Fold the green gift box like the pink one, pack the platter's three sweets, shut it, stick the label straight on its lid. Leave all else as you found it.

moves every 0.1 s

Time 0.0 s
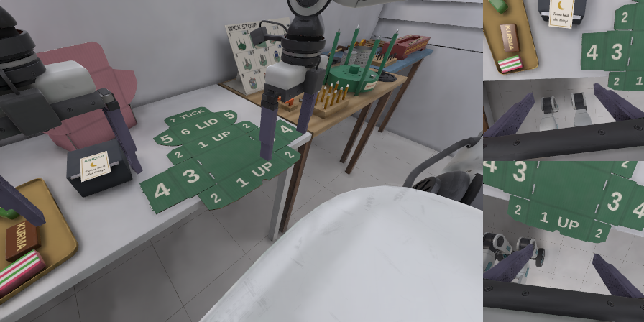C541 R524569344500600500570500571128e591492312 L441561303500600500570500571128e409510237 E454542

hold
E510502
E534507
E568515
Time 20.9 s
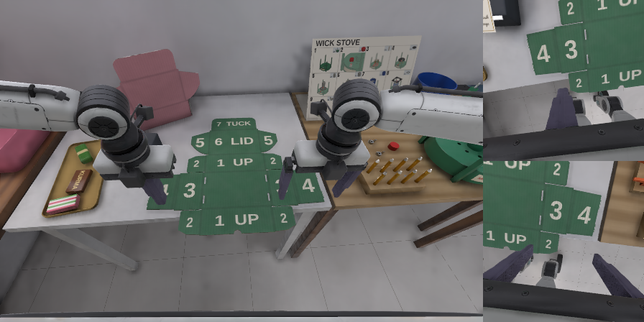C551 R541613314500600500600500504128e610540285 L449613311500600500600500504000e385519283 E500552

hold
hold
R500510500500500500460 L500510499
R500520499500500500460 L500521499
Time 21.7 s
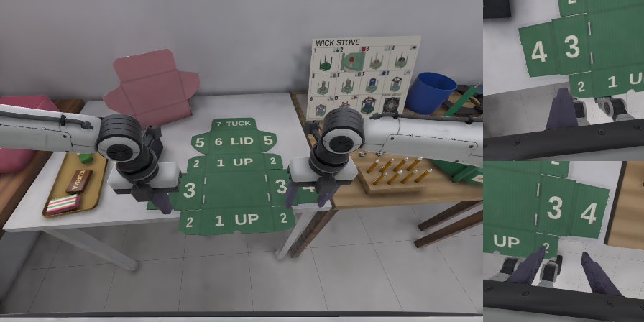C551 R541627314500600500600500504067e609546285 L449627310500600500600500504000e387525285 E500552

R500523499500500500460 L500523499e504509505
R500523499500500500460 L500524499e504510505
R500524498500500500462 L500524498e503513504
R500522499 L501522499e502516503
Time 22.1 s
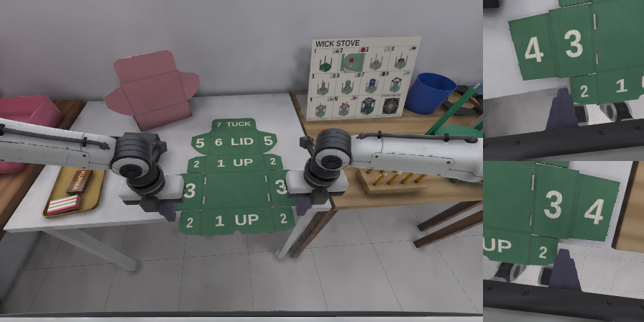C551 R541638313500600499600500504000e608551285 L449638309500600500600500504000e389530288 E500552

R500518500 L501519499e499517501
R500513500e499505500 L501513501e499514499
R500507500e500503499 L500507501
R500502500
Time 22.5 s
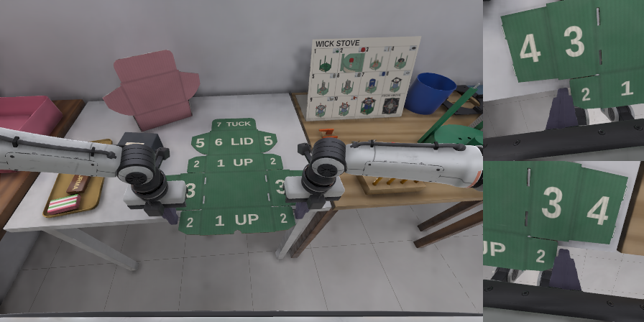C551 R541643313500600500600500504000e607553285 L450642309500600500600500504000e389536288 E500552

hold
hold
R500502500 L500505500
R500503501 L500507501
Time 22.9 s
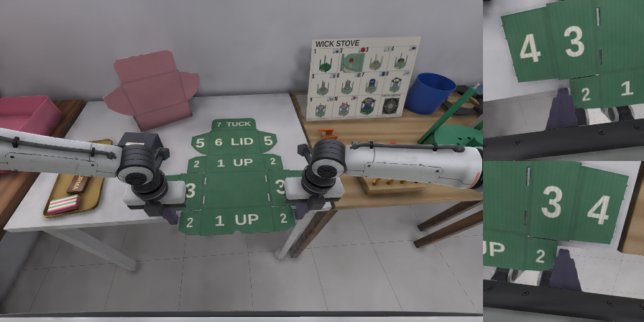C551 R541643313500600500600500504000e607554285 L450642309500600500600500504000e389536288 E500552

R500503501
hold
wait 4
R499500502
hold
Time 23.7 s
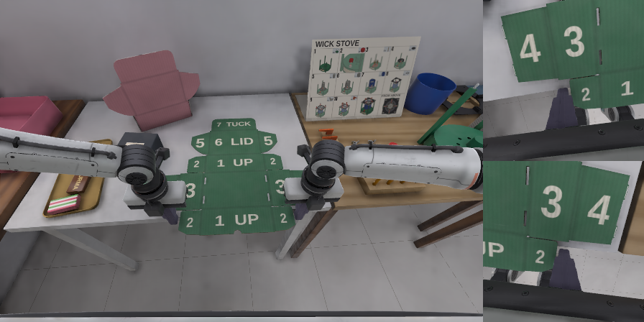C551 R541644313500600500600500504000e607554285 L450642309500600500600500504000e389536289 E500552

R500500501
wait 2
R500502501 L500509501
R500504501 L500511501
hold
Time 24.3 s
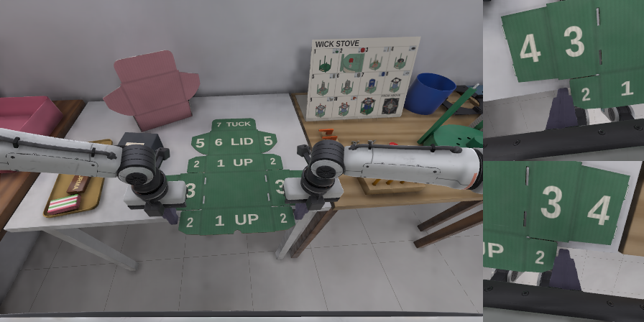C551 R541644314500600500600500504000e606554285 L450642310500600501600500504000e389536289 E500552

hold
hold
R495498501 L504509501
R492496501 L507507501
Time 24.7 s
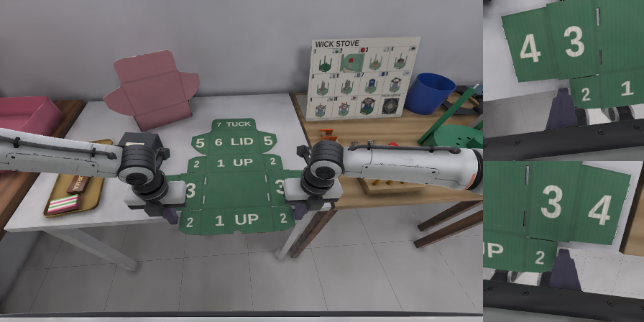C551 R540644313500600500600500504000e606555286 L450642310499600501600501504000e389536289 E500552

R494497502 L508506502
hold
R500498501 L508503502
R500495500 L508500502500500497500
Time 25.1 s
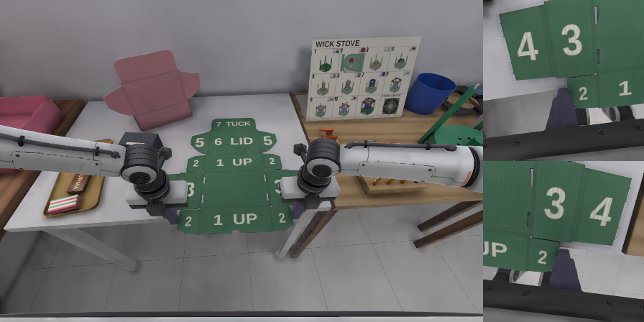C551 R539643314501600500600499504000e605554286 L450642309498600500600502504000e390536289 E500552

R499491500500500501500 L508495501
R496488499 L507490500
R493486499 L507486500
R490486499 L509485501
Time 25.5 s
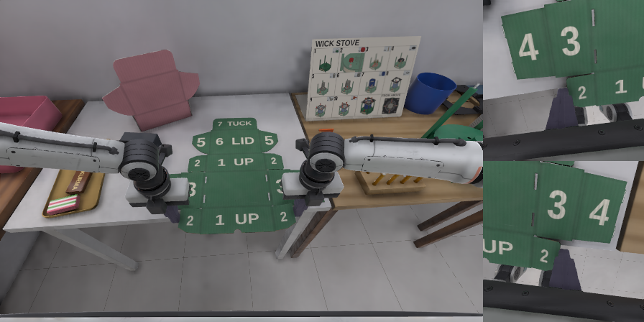C551 R539638313501600500600499504000e606552286 L452638309499600500600501504000e390535289 E500552

R488486499 L511485501
R487488499 L513486501
R486490499 L516488501
R488493499500499502500 L514491501
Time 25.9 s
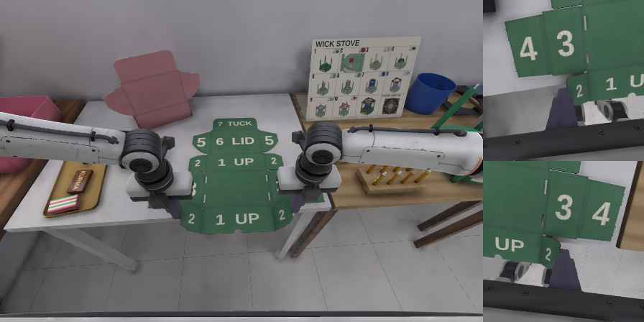C551 R535632314501600500600499504000e604550288 L455632310498600500600502505000e392532290 E500552

R504502499499499505500 L498500501500500494500
R520513500499499508500 L482512500500500491500
R519525500e519506482 L482525499500500494500e481511483
R508532500500500502500e504509494 L492532499e498513498
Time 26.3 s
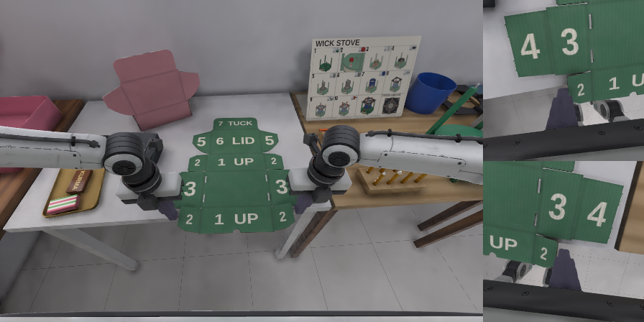C551 R540635313494600500600506504000e610551282 L451635309506600500600494505000e385535284 E500552

R502524501 L498523500e503509503
hold
L500504500
hold
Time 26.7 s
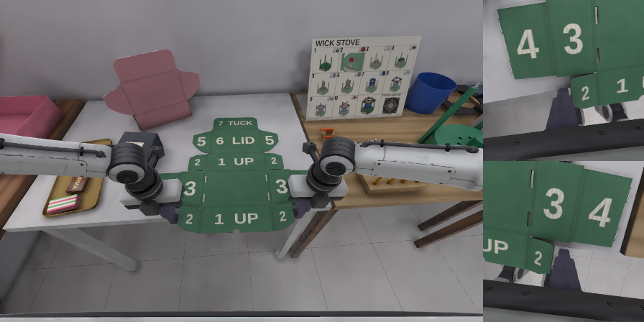C551 R541642314493600500600507505000e610553283 L450641309507600500600493504000e386536285 E500552

R499500500 L500504501
R495498500500501501500 L503504504500501499500
R490496500500502502500 L505503507500502499500
R491495500500502502500 L508499507501502497500
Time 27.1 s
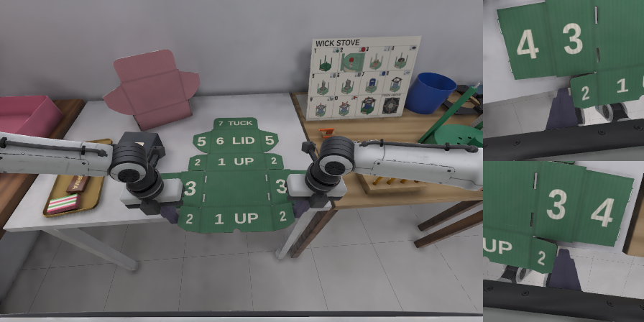C551 R538641314492600500600508503000e609553283 L451641310506600499600494504000e386536286 E500552

R495495500500501502500 L510494507501501495500
R493490500500500505500 L510488501500500494500
R489487499499499507500 L513485501501500492500
R485486499499499509500 L516485501501500490500
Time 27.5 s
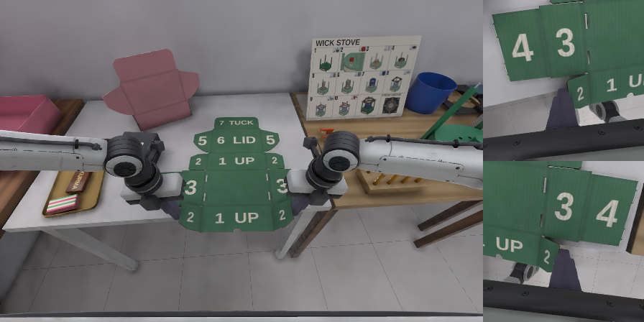C551 R536637313485599500599515502000e611552282 L454637311514599500599486503000e384535284 E500552

R483487499500500511500 L519485501501500489500
R481490499500500511500 L522488501501500489500
R480493499499500511500 L521491500500500489500
R480496500499500511500 L520495501500500489500
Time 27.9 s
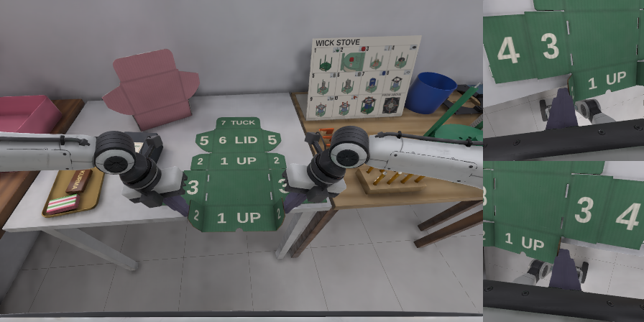C551 R529632313472596500596528502000e613553279 L462632311528596501596472502000e381536281 E500552

R482499500500500511500 L518499501500500489500e498506497
R482502499500500511500 L519502501500500489500e497506497
R481504499500500511500 L519505501501500489500e499509498
R479506499500500509500 L520507501501500491500
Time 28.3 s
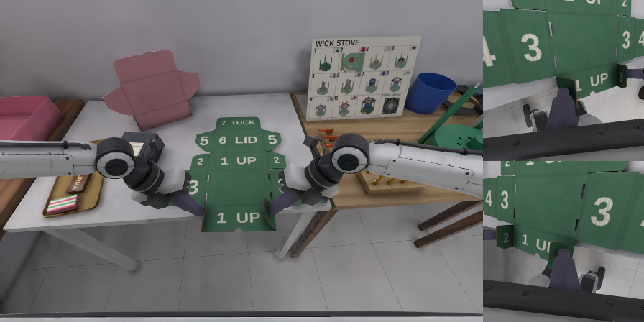C551 R519633313455589499589545502000e614557277 L471633312545589501589455502000e380540280 E500552

R478507499500500506500 L521507500500500494500
R478508499 L522507500
R479508500 L522508501
R486511500 L515510500
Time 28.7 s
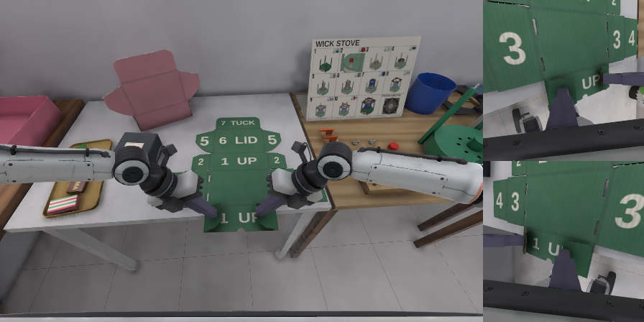C551 R511636313450587499587550502000e609561280 L479636312550587501587450502000e385544284 E500552

R493512499 L507511500
R498508500 L503508500
L501504500
hold
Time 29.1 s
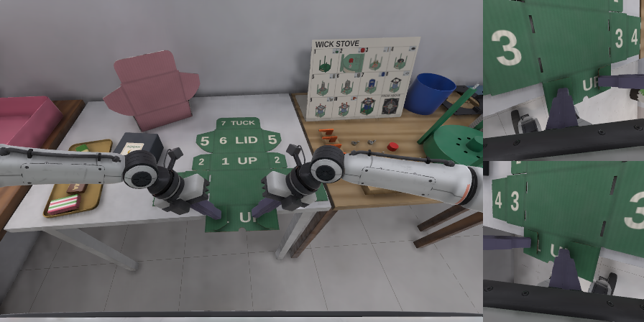C551 R508638313450587499587550502000e607562281 L482639312550587501587450502000e387546286 E500552

hold
R511489500500500493500e502486506 L488485500499500507500
R524472500500500486540 L475469499499500514540
R532464501501500480500 L468464498501500520500e501462505
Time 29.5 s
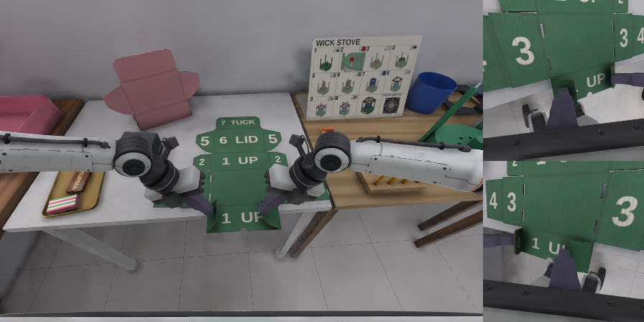C551 R513632312459591499591541502000e608556282 L477632311541591501591459502000e386539285 E500552

R532469498504501475500 L469469496503499525500e512461511
R519483494512502473500 L481483494510498528500
R506495492519503475500 L494495492517498526500
R500498495515502485500 L500498495514498516500
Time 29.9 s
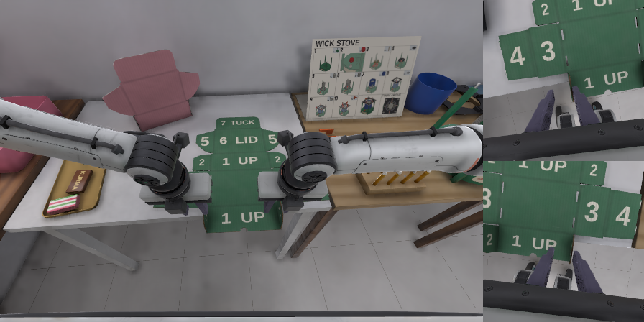C551 R521624310498598519600502503040e599548292 L469624308502598519600498502040e398527294 E500552

hold
hold
hold
hold
hold
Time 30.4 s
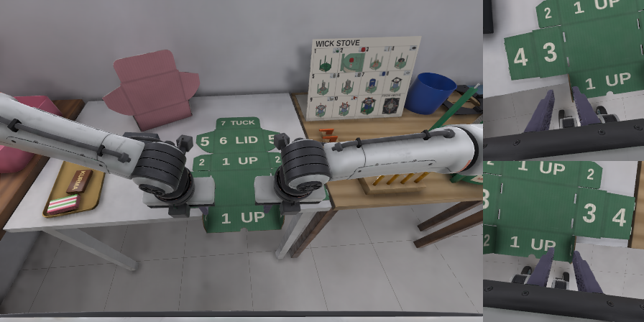C551 R521624310500598521600500502040e596548294 L469624309499598521600500503040e401527296 E500552

hold
hold
hold
R500500499
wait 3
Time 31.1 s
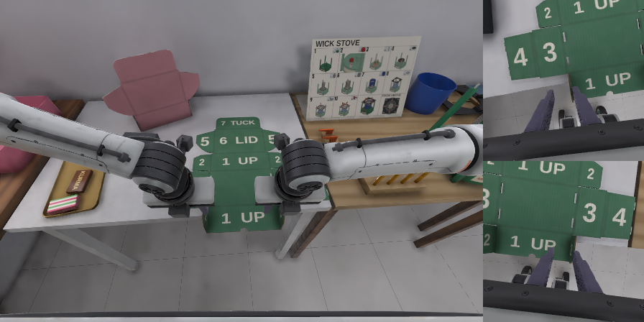C551 R521624310500598521600500502040e596548294 L469624309499598520600500503040e401527296 E500552

R509500503500499500500 L509500501500499500500
R516500506500498500500 L517500502500498500500
R513501505 L513500501
R505501502500499500500 L505500500
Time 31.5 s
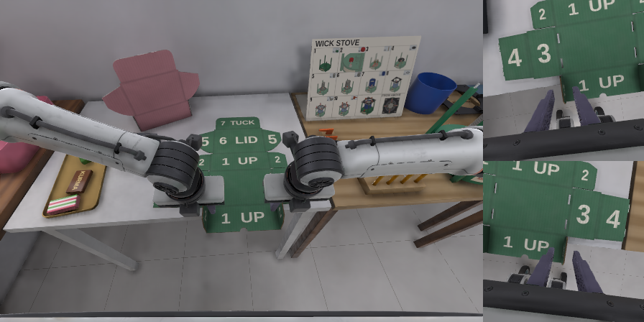C551 R526624311499598521600500504040e600547291 L473624309499598520600500504040e405527298 E500552

hold
hold
R501512500512500500500 L499513501512500501500
R501524500524500501500 L498524501524500502500
